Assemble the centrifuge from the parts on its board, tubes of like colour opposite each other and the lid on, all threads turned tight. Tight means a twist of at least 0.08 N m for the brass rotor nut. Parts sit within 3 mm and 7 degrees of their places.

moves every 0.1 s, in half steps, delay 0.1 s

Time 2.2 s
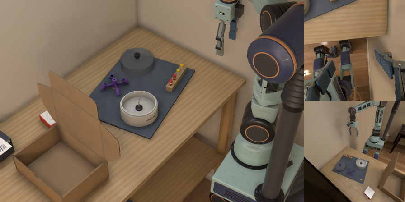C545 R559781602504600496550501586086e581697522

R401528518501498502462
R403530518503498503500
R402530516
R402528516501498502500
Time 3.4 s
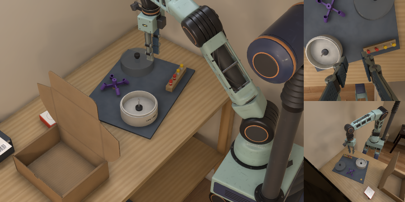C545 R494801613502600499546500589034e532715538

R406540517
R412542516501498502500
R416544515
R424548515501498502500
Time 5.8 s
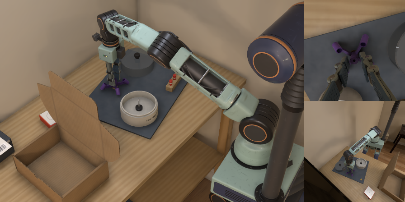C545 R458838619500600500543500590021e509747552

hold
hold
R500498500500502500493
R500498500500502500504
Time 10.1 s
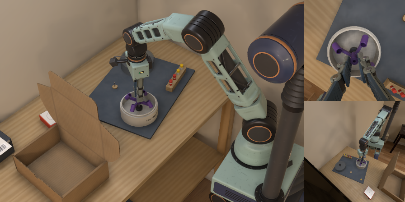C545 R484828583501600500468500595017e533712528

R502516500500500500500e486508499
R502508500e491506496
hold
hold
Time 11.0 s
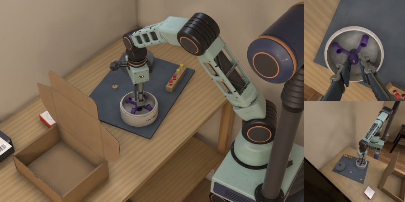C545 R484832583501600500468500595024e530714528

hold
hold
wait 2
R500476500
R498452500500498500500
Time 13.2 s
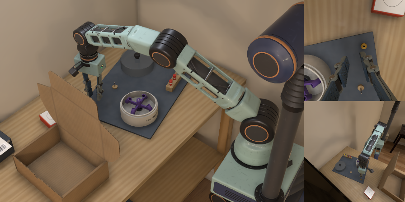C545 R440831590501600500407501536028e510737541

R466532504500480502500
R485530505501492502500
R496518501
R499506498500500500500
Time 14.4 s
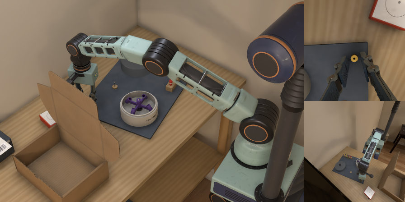C545 R434844590500600500403500524028e505749546

hold
hold
R500498500500500500482
hold
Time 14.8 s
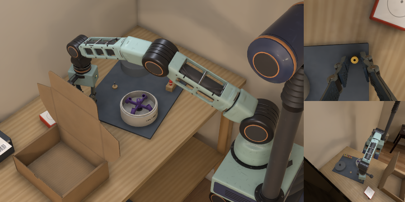C545 R434845590500600500403500524028e505750546

R500500502
hold
hold
R500500500500500500493
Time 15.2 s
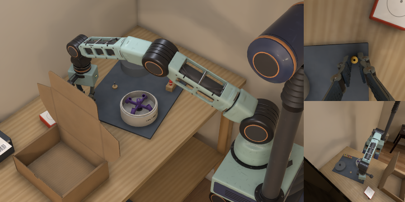C545 R434845590500600500403500524017e505750546

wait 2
R504478499500498500504
R513454497500494500500
R534440494500484500500
R556442491500474500500
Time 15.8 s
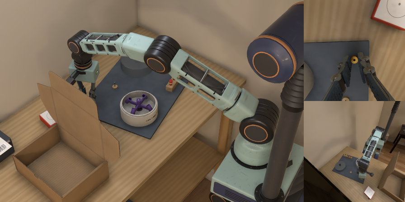C545 R436839590500600500402500520017e506746545

R570452490500468500500e550422479
R574464491498468500500e550432481
R575472489499468498500e550438487
R577474489500466498500e554442490
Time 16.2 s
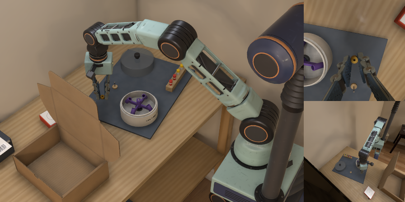C545 R452829588499600500400499497017e517729541

R577476489500466498500
R576476491499466498500
R574474491499466498500
R574476491500468498500
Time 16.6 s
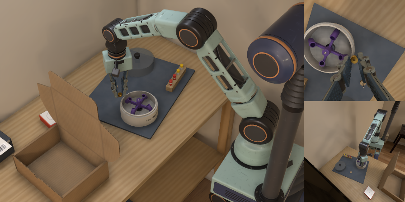C545 R468824586499600500404499471017e530717539

R571484488500470500500
R560496490498474500500
R538512495499482498500
R519522498499492498500
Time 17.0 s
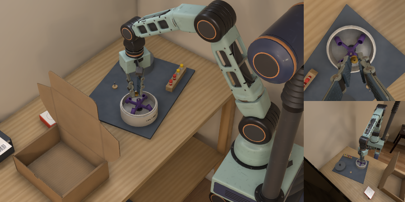C545 R483821584499600500413499451017e542709536

R506516499500496498500
hold
hold
hold
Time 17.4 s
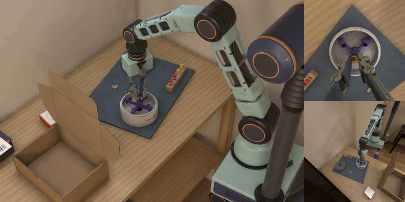C545 R484824583500600500414500448017e542709537

R498504500
R498506500
R498506500
R498506500
R500506500
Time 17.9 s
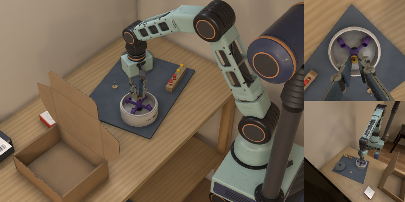C545 R484825583500600500414500448017e542709537

R500506500
R500504500
hold
hold
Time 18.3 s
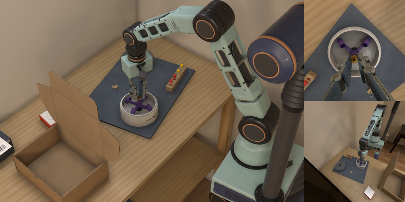C545 R484826583500600500414500448017e541709537

R500502500500544500500
R500502500500590500500e484502482
R500502500500604500500
R500502500500604500500
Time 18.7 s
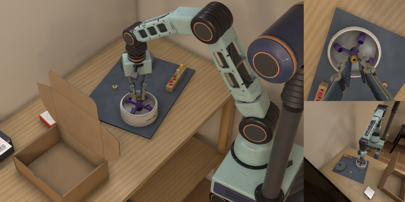C545 R484826583500600500401500489017e540710536

R500502500500606500500
R500502502502604500500
R500502502502604500500e483506475
R500502502502606500500
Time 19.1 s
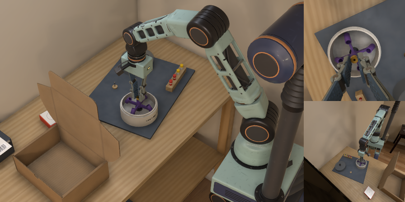C545 R484826583500600500422500563017e537710532

R500500502502604500500
R500500502500604500500
R500500502500604500500
R500500502502604500500e478510472
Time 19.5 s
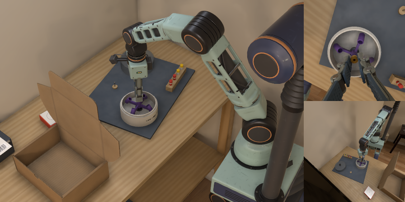C545 R484826583500600500491500600017e533712527

R500500502502604500500
R500500502502604500500
R500500502502604500500
R500500502502604500500e474516471
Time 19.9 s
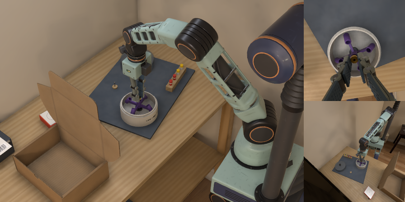C545 R484826583500600500565500576017e529714522

R500500502502606500500
R500500502502606499500
R500500502502604500500
R501498502502602500500e474524471
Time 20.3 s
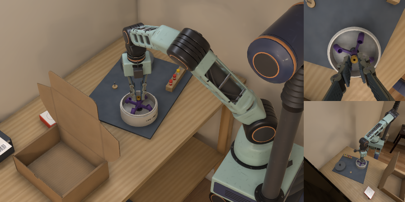C545 R484826583500600500600500506017e523718516

R501498502502604500500
R501498502502604500500
R501498502502604500500
R501498502502606500500e470532472
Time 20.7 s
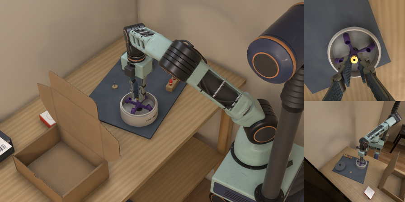C545 R484827583500600499575499433017e518723511

R501498502502604500500
R501498502502604500500
R501498502502606500500
R501498502502604499500e473540477
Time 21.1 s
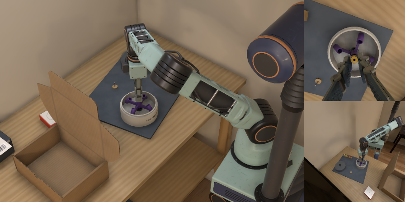C545 R484827583500600499505499400017e512729506

R501498502502604499500
R501498502502598500500
R501498502502560500500
R501498502500522500500
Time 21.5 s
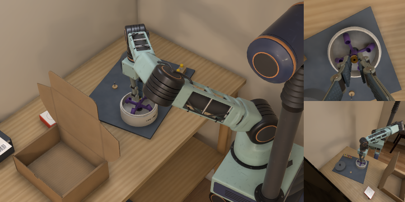C545 R484827583500600499437499422017e507737502

hold
hold
R501498502502498499510
R501498502502498500507
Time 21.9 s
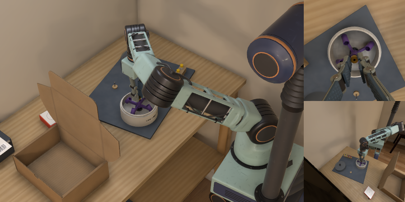C545 R484827583500600499433499425017e506738502

hold
hold
R499502498499498498500
R499502498499484498500e498504501
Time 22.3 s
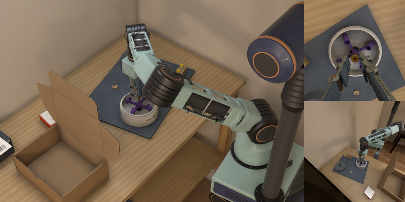C545 R484826584500600500434500425024e506738501

R498504500500466500500
R498502500500436500500
R500500500500410500500
R500500500498398500500e523468518
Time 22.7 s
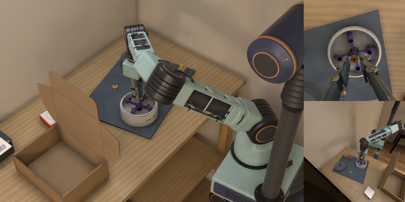C545 R483827583500600500465500406024e508736502

R500500500499396498500
R500500500500396498500
R500498500500398500500
R500500500498398500500e524470522
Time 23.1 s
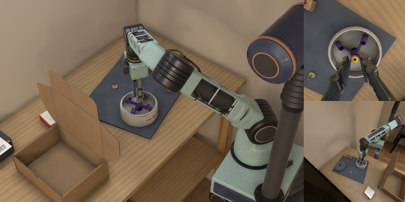C545 R483827583501600500542500409024e513729507

R500500500498398500500
R500500500498396500500
R502500500500396500500e525474523
R500500500500398500500
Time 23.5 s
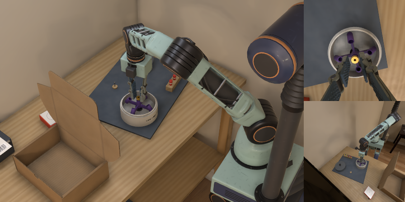C545 R483827583500600500594500466024e519722512

R499500498500398498500
R500500502500396498500
R500500500498398500500e523484526
R500500500498398500500
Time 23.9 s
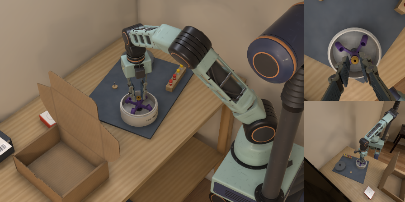C545 R483827583500600501590499543024e524717518

R500500500500398500500
R500500500500398500500
R500500500499398498500e518490521
R500500500499398498500
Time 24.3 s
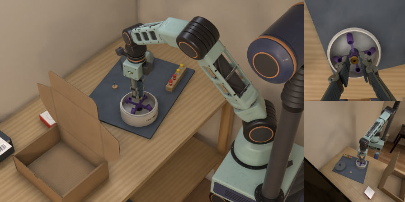C545 R483827583500600501534499594024e530713523

R498500500498396500500
R500500500500396500500
R500500498500398500500e515492516
R500500498498398500500
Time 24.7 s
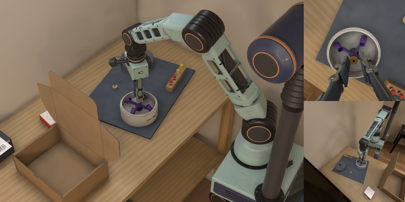C545 R483827583500600501457500590024e534712528

R500500500498398500500
R500500502500396500500
R500500500500396500500
R500500498500398500500e511498515
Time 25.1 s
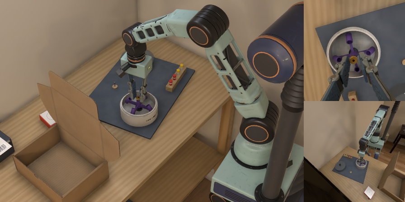C545 R483827583500600500406500534024e537710533

R500500500500404500500
R500500500500440500500
R500500500500480500500
hold
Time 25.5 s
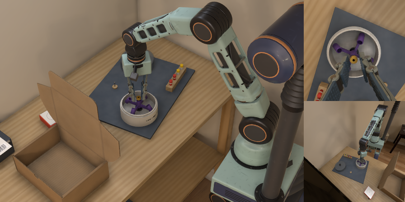C545 R483827583500600500402500479024e539710536

R500500500500500500476
hold
hold
hold
